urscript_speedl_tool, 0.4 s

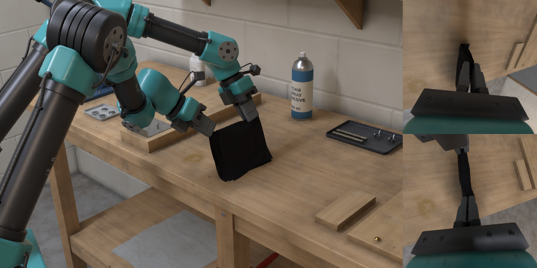R -15 573 1268, 73 67 15, 53 -41 -74, 2. L 98 577 1348, 41 89 -20, 53 -41 -74, 7. Camera 1609, -2 42 91, 100 6 0

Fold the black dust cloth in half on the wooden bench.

speedl(in_tool([-0.066, -0.201, 0.059, -0.07, 0.01, -0.09]), a=5) # right
rq_move(254) # right
speedl(in_tool([-0.027, -0.202, 0.085, -0.09, 0.03, -0.04]), a=5) # left
rq_move(239) # left
